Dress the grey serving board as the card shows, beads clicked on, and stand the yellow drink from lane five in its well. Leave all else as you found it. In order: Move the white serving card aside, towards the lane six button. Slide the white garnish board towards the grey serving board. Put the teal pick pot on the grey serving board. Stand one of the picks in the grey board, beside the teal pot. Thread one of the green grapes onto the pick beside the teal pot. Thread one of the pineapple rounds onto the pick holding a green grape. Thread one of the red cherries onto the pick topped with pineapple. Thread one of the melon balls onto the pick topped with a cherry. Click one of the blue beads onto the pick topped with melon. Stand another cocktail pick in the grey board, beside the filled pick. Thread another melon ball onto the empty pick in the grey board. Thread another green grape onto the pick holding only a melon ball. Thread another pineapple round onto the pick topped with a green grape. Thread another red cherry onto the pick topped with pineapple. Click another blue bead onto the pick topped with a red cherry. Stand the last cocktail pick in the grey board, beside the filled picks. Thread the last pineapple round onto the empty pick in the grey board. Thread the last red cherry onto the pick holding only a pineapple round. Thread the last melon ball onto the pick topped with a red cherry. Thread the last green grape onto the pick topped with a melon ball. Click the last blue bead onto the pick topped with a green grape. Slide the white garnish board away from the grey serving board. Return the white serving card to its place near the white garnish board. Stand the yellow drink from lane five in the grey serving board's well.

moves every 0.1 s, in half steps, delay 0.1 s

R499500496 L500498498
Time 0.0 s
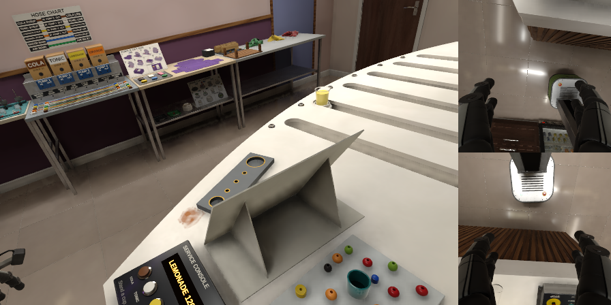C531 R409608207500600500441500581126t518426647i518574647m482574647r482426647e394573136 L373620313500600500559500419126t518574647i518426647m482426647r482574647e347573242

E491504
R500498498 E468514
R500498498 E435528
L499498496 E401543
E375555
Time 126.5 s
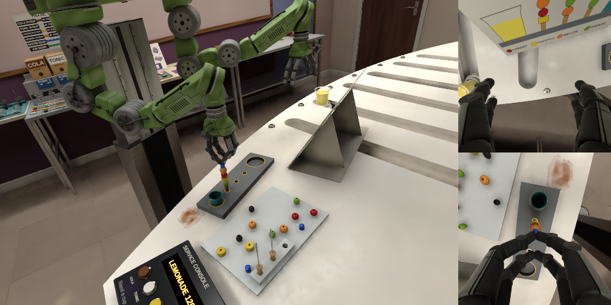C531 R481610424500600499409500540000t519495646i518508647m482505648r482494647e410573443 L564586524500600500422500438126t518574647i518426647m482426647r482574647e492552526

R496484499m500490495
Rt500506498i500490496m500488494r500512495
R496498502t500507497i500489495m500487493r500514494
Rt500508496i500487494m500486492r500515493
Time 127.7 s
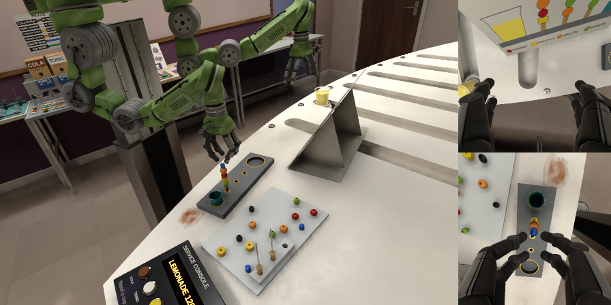C531 R481609424500600500412500547024t519480647i518519647m482520646r482481646e411573443 L564586524500600500422500438126t518574647i518426647m482426647r482574647e492551526

R496504499
R496508499t500501500
R497512500
R497512500
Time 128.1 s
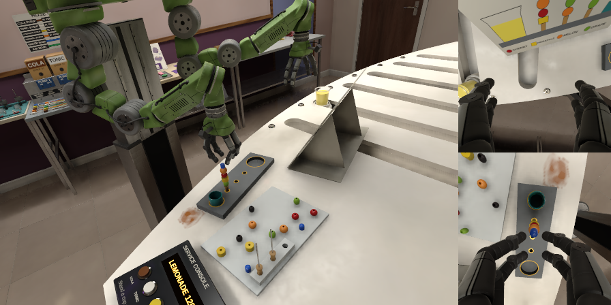C531 R481610424500600500412500547024t519480647i518520647m482520646r482480647e411575443 L564586524500600500422500438126t518574647i518426647m482426647r482574647e492551526

R497510500
R497506500
hold
hold
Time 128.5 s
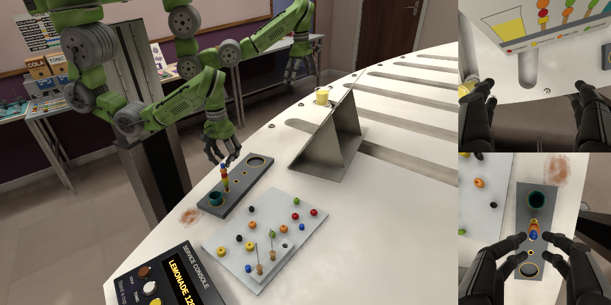C531 R481612424500600500412500547024t519480647i518520647m482520646r482480647e410576443 L564586524500600500422500438126t518574647i518426647m482426647r482574647e492551526

R499502499t500503500i500497500m500498500r500503500
Rt500505500i500495500m500496500r500505500
R497502500t500505500i500495500
Rt500504500i500495500m500496500r500505500
Rm500496500
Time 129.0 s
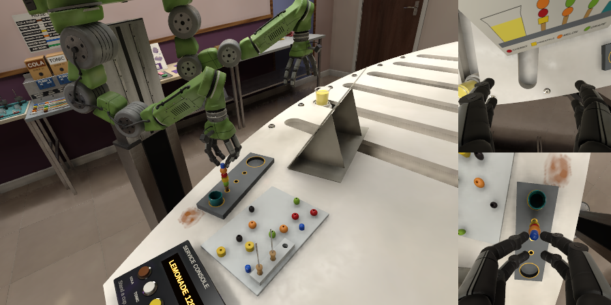C531 R481613424500600500412500547015t519485647i518516647m482517646r482484647e410576443 L564586524500600500422500438126t518574647i518426647m482426647r482574647e492551526

Rt500503499i500495498m500496499r500505498
R497496500t500508497i500489496m500491497r500510496
R497494500t500511495i500485493m500488494r500513494
R497492497t500509496i500487494m500490496r500509496
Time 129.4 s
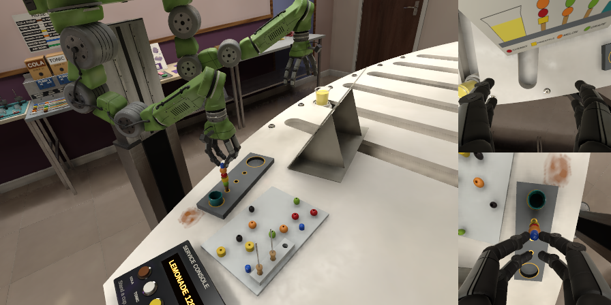C531 R481612424500600500412500547011t519487646i518513646m482510645r482492644e411576443 L564586524500600500422500438126t518574647i518426647m482426647r482574647e492551526

R496492499t500509496i500487495
R497494500t500508497i500488496m500496499r500504499
Rr500503499
Ri500489496m500497499
